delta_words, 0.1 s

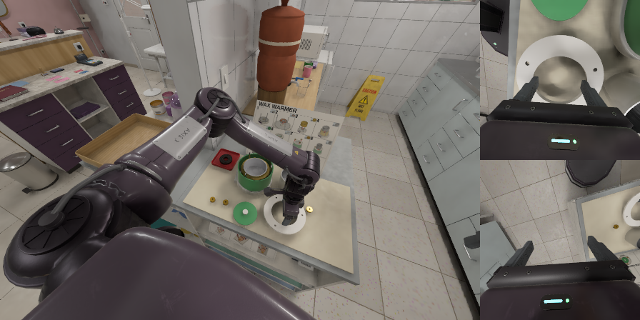R 515 352 61, 0 100 0, -83 0 55, 110. L 180 631 283, 0 100 0, 17 0 98, 85. Base. Head 34 48. Camera 688, 0 74 67, 100 0 0

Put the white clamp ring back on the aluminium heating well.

R right 0 L up 34 tipaway 0 open 4 B500500500
